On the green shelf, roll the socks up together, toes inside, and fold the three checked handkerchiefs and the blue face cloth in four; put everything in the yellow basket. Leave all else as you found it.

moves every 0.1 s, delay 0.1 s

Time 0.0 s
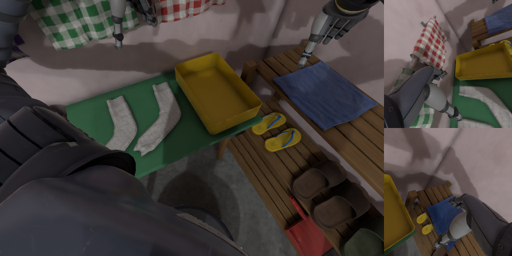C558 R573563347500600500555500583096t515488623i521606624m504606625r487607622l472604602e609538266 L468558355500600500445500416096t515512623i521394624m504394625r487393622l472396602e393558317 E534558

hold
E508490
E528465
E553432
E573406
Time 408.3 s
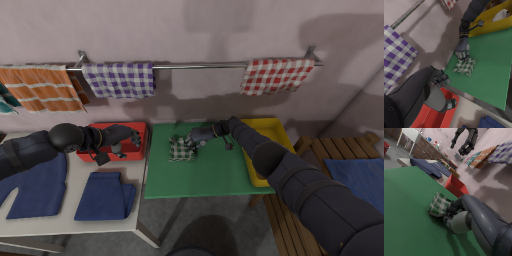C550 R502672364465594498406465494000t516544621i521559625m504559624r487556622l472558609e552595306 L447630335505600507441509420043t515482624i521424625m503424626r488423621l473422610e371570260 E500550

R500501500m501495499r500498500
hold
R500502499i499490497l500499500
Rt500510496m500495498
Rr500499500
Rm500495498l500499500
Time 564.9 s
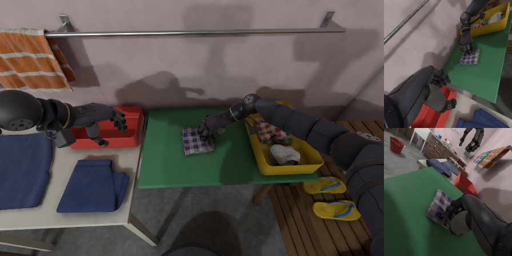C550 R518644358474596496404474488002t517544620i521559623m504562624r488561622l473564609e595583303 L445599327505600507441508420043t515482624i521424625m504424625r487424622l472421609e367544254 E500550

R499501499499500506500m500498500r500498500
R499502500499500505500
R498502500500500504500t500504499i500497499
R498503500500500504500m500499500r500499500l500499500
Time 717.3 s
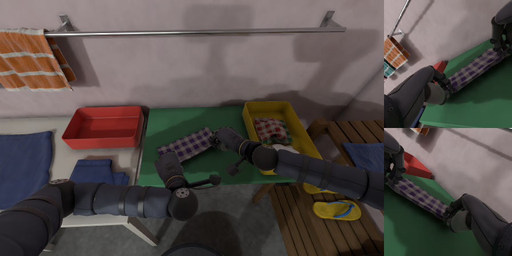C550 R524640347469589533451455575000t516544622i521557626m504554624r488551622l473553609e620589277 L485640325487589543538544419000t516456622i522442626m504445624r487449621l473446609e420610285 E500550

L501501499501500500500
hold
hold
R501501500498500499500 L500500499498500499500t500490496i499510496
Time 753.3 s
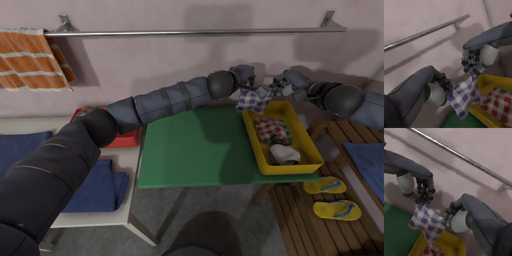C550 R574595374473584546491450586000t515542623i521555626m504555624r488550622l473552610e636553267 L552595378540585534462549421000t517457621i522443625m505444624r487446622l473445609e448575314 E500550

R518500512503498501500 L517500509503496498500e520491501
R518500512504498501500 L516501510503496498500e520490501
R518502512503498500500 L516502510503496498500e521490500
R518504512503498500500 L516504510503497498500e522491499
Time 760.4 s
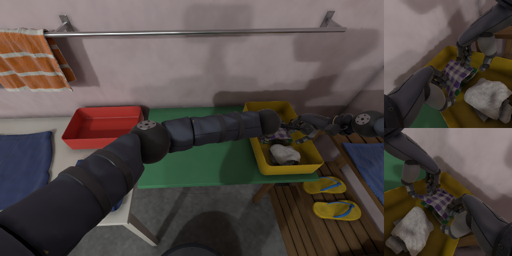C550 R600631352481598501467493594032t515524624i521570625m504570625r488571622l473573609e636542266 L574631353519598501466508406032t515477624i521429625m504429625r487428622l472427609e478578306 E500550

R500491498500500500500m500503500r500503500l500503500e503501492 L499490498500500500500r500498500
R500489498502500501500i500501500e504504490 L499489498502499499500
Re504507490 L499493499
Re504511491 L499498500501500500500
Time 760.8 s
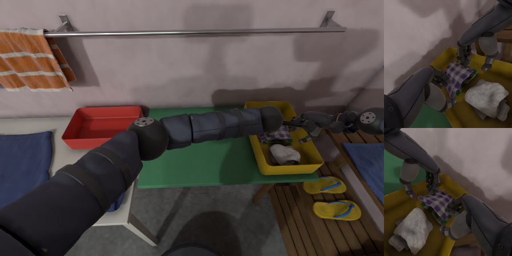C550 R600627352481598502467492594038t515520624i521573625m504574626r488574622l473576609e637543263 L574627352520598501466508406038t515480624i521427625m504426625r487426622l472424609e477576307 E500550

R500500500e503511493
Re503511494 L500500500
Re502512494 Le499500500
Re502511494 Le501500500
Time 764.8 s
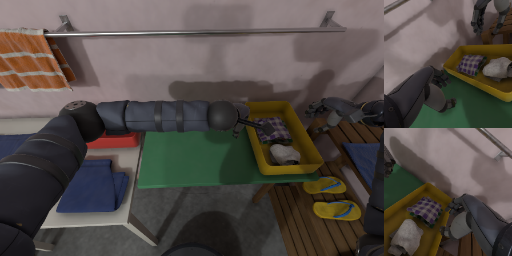C550 R603606348488598517488482598040t515519624i521574625m504574626r488574622l473576609e606615257 L540612345517598511454517413039t515480624i521426625m504426625r487425622l472424609e441571315 E500550

R502484496501506498500e484505515 L467492493501504502500
R501488497501504498500e489502512 L475494495501503501500
R501493498501503499500e493502507 L484496497500502501500
hold
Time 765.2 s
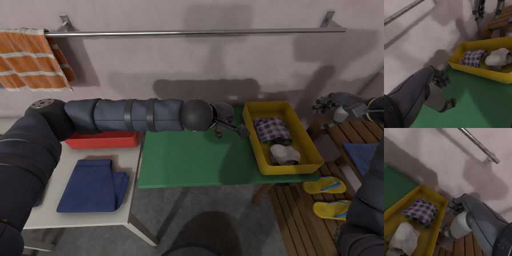C550 R604600347492598520495480598040t515519624i521574625m504574626r488574622l473576609e599617264 L528609342516598512450518415039t515480624i521427625m504426625r487425622l472424609e427569313 E500550

R501499500
hold
hold
R499500500 E494499
E474496
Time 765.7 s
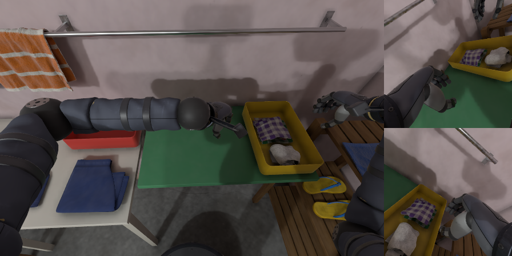C550 R604599347492598520496479598040t515519624i521574625m504574626r488574622l473576609e598617264 L527609342515598511449517416039t515480624i521426625m504426625r487425622l472424609e425568313 E500550

E442492
E408487
E381483
E366481
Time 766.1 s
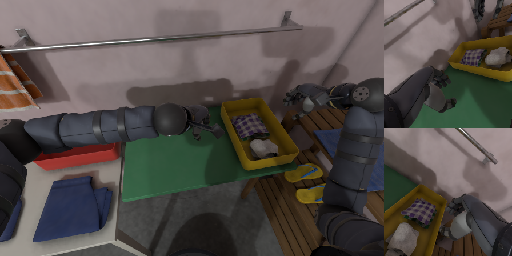C548 R579600364488598518476479595040t515519624i521574625m504574626r488574622l473576609e589618283 L503610344513598514468517407039t515480624i521426625m504426625r487425622l472424609e410568295 E488548

E364481
E376483
E400487
E435491
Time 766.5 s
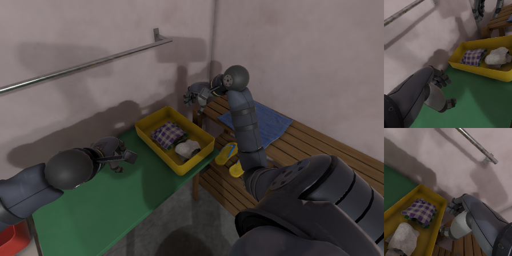C544 R493601383480598508428479566040t515519624i521574625m504574626r488574622l473576609e547619320 L441611325503598519524517405039t515480624i521426625m504426625r487425622l472424609e390570232 E455544

hold
hold
hold
hold
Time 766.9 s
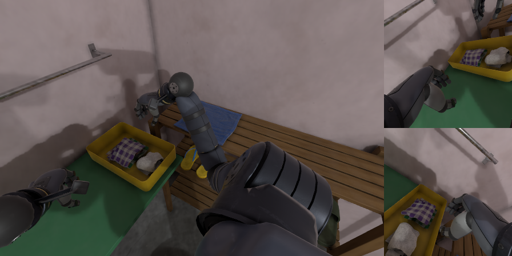C542 R459602376479598504415479549040t515519624i521574625m504574626r488574622l473576609e525620327 L421612308499598519545517412039t515480624i521426625m504426625r487425622l472424609e392571207 E442542

hold
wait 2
Re487503494
Re469506487
Re459505483
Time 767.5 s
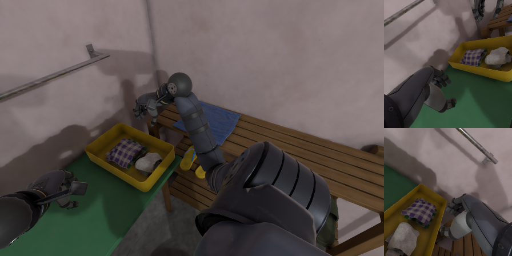C542 R458602376479598504415480548040t515519624i521574625m504574626r488574622l473576609e523621326 L421612308499598519545517412039t515480624i521426625m504426625r487425622l472424609e392571206 E442542

Re457501483
Re458498484
Re459495485
Re460491485
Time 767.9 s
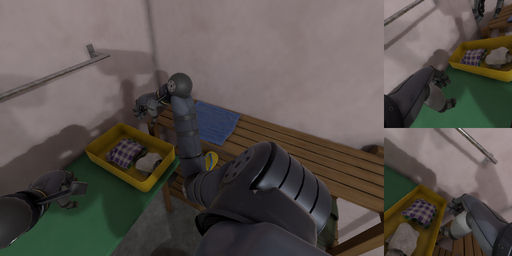C542 R458602376478598504415479548040t515519624i521574625m504574626r488574622l473576609e504622319 L421612308499598519545517412039t515480624i521426625m504426625r487425622l472424609e393571206 E442542

Re470492489
hold
hold
hold
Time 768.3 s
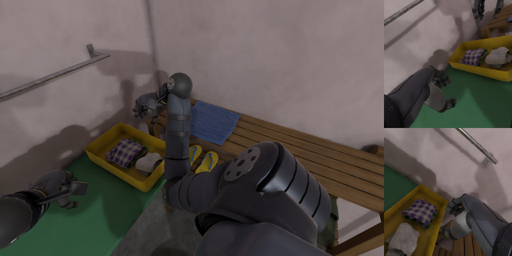C542 R458602376478598504415479548040t515519624i521574625m504574626r488574622l473576609e492619314 L421612308499598519545517412039t515480624i521426625m504426625r487425622l472424609e393571206 E442542

hold
L494498493
L488496485
L483494477501499501500e492493473
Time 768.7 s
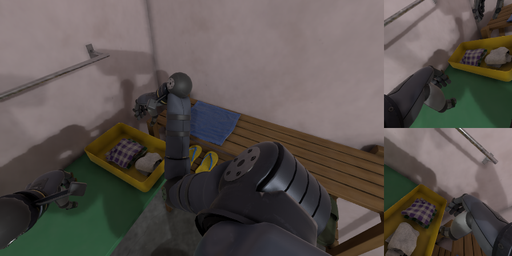C542 R458602376479598504415479548040t515519624i521574625m504574626r488574622l473576609e492619314 L420611307499598519545517412039t515480624i521426625m504426625r487425622l472424609e392570205 E442542

L478493471e492492466
L476492469501499501500e493493461
L476492469501499500500e495493459
L476492469501499500500e497492459
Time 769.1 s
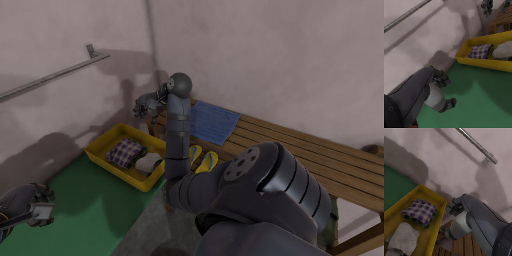C542 R458602376479598504415479548040t515519624i521574625m504574626r488574622l473576609e492619314 L411609295497598520546519413039t515480624i521426625m504426625r487425622l472424609e389568190 E442542

L476492469501499501500e499491459
L476492470501499501500
L476492470501499500500
L476492469501499500500
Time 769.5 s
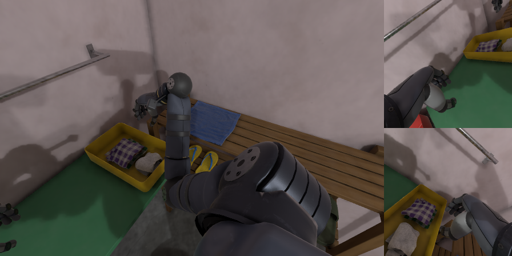C542 R458602376479598504415479548040t515519624i521574625m504574626r488574622l473576609e492619314 L400605281496597522547522414039t515480624i521426625m504426625r487425622l472424609e389564172 E442542

L476492469501499501500
L476492470501499501500
L477493471501499500500
L481494476501499500500
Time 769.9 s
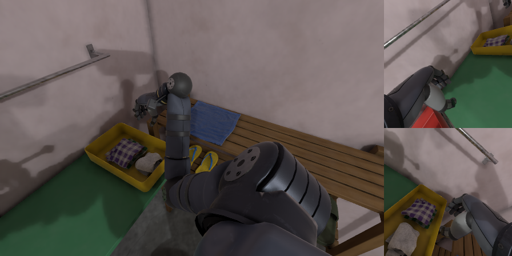C542 R458602376479598504415479548040t515519624i521574625m504574626r488574622l473576609e492619314 L390601268494597524548523416039t515480624i521426625m504426625r487425622l472424609e393561155 E442542

L486495483e508493482
L492497492e504495490
L498500498e501498497
Le499498501
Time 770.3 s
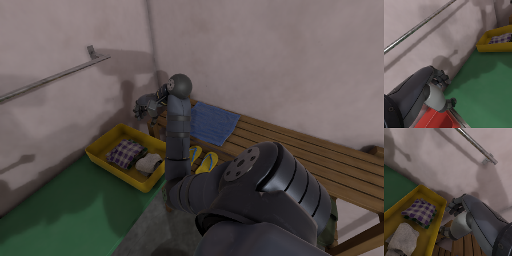C542 R458603376478598504415479548040t515519624i521574625m504574626r488574622l473576609e493619314 L384600260494597525549525416039t515480624i521426625m504426625r487425622l472424609e396560146 E442542

hold
hold
hold
R499499500501499500500
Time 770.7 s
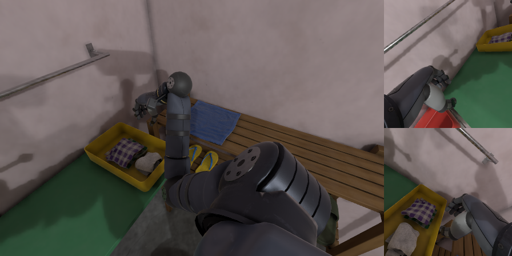C542 R458601376479598504415479548040t515519624i521574625m504574626r488574622l473576609e492618314 L384599260494597525549524416039t515480624i521426625m504426625r487425622l472424609e396557146 E442542

R495496501503498501500
R491491503506497502500
R486486503508496503500e503498503
R481482502510494504500e506498506
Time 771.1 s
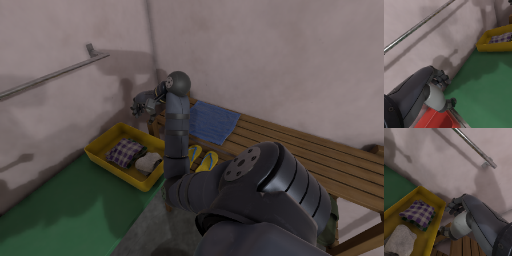C542 R456599377477597508414476545040t515519624i521574625m504574626r488574622l473576609e492618315 L384599260494597525549524416039t515480624i521426625m504426625r487425622l472424609e396558146 E442542

R477478501513491505500e506498507
R472474499515489507500e506498509
R467470495516488509500e507498510
R464467490517487510500e508497511
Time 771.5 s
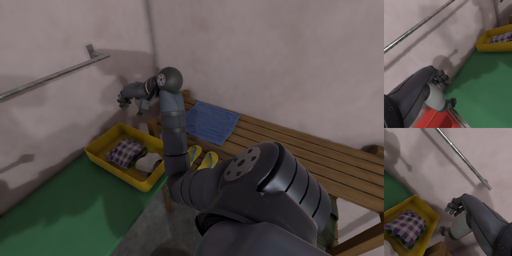C542 R445590378468592522412462527040t515519624i521574625m504574626r488574622l473576609e494617318 L384600260494597525549524416039t515480624i521426625m504426625r487425622l472424609e396558146 E442542

R461465484517485511500e509496513
R459464477516483512500e510495514
R458465469515482514500e511495514
R459467461514481515500e512495514
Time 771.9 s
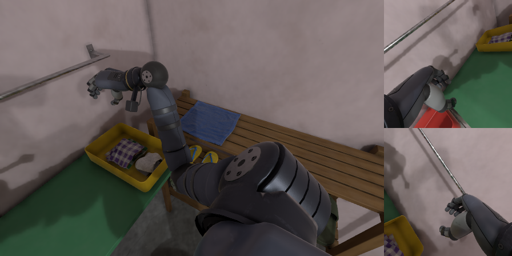C542 R427574371447578534416445496040t515519624i521574625m504574626r488574622l473576609e498615324 L384600260494597525549524416039t515480624i521426625m504426625r487425622l472424609e396558146 E442542

R462469454511480516500e512493516
R465472449507480516500e513491517
R470476446503480516500e513490517
R476481444499480515500e514489517
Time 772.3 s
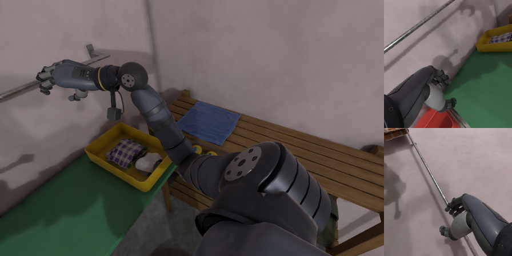C542 R409560351423558527437432464040t515519624i521574625m504574626r488574622l473576609e503612332 L384599260494597525549524416039t515480624i521426625m504426625r487425622l472424609e396558146 E442542

R482487445495480514500e515488517
R486493449491482512500e516488517
R490499456487485509500e516486517
R494504465483487507500e517485517
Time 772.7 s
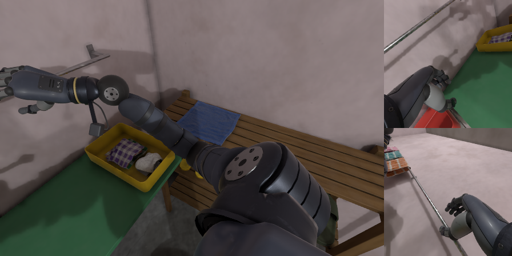C542 R400553326409541499464419454040t515519624i521574625m504574626r488574622l473576609e509607339 L384600260494597525549524416039t515480624i521426625m504426625r487425622l472424609e396558146 E442542

R496511475480491504500e518485516
R496519487478496501500e518484515
R496525498476500498500e518484513
R497530509476505496500e518485512
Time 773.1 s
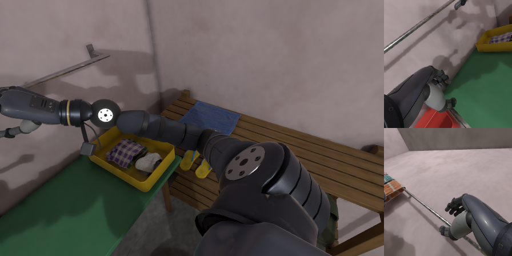C542 R398558313408532477474407476040t515519624i521574625m504574626r488574622l473576609e517599347 L384599260494597525549524416039t515480624i521426625m504426625r487425622l472424609e396558146 E442542

R500532519477510495500e518485511
R503530526479514495500e517483511
R506525531482517495500e514481510
R508519532485519495500e511482509
